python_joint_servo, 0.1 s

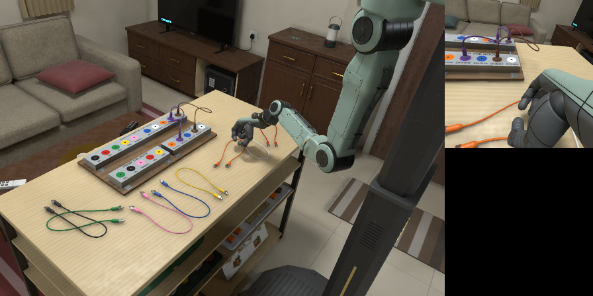R joints 28 -4 97 25 -62 -1, 534 -101 53, 10 41 -91, 92 -39 -8, 7, tips 22 38 129, 24 75 131, 8 52 89, -13 49 79. Torso joints 775. Base. Camera -179 964 931, 49 -65 -58, -76 -64 9
arm.servo_j([0.481, -0.071, 1.700, 0.433, -1.080, -0.018])
arm.gripper.move(0.007)
arm.move_thumb(0.022, 0.038, 0.129)
arm.move_index(0.024, 0.075, 0.131)
arm.move_middle(0.008, 0.052, 0.089)
arm.move_ring(-0.013, 0.049, 0.079)
torso.move(0.775)
base.move(0.000, 0.000, 0.000)

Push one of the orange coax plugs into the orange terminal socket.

arm.servo_j([0.523, -0.057, 1.648, 0.592, -1.126, -0.220])
arm.move_index(0.023, 0.075, 0.131)
arm.move_middle(0.008, 0.052, 0.090)
